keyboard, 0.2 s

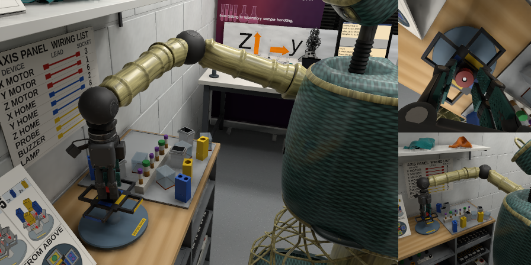R -217 518 644, 0 100 0, -9 0 100, 38. Camera 653, 2 48 88, 100 -3 0

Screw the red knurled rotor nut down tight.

> q22 x1
